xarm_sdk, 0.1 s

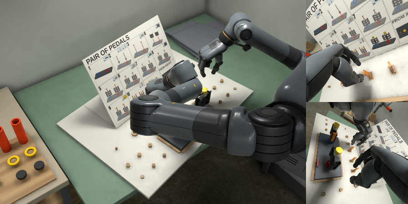R 483 -194 175, 0 1 -100, 59 81 1, 14, tips 17 25 124, 25 67 125, 6 44 75, -13 40 67. L 579 0 98, 0 0 -100, -97 -26 0, 13, tips 17 -26 123, 25 -67 125, 6 -44 75, -13 -41 67. Base. Camera -33 740 1045, 46 -54 -71, -75 -66 0
right.set_servo_cartesian([482.8, -194.0, 174.8, 179.7, -0.2, 143.7])
right.set_gripper_position(122)
right.move_thumb(17.0, 25.2, 123.9)
right.move_index(25.3, 67.3, 125.1)
right.move_middle(5.6, 43.8, 74.9)
right.move_ring(-13.1, 40.2, 66.9)
left.set_servo_cartesian([579.5, 0.4, 98.5, 179.8, 0.1, -74.8])
left.set_gripper_position(118)
left.move_thumb(16.7, -25.5, 123.4)
left.move_index(25.3, -66.9, 124.9)
left.move_middle(5.6, -43.9, 74.6)
left.move_ring(-13.1, -40.6, 66.6)
base.move(0.0, 0.0, 0.0)

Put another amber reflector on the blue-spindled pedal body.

right.set_servo_cartesian([482.8, -194.1, 174.5, 179.7, -0.2, 143.7])
right.move_thumb(17.3, 25.7, 123.9)
right.move_index(25.8, 66.7, 125.2)
right.move_middle(5.6, 43.8, 75.5)
right.move_ring(-13.1, 40.2, 67.0)
left.set_servo_cartesian([579.7, 0.4, 79.3, 179.8, 0.0, -74.8])
left.move_thumb(16.8, -25.5, 123.3)
left.move_index(25.1, -67.0, 124.9)
left.move_middle(5.6, -44.0, 73.8)
left.move_ring(-13.2, -40.6, 66.1)
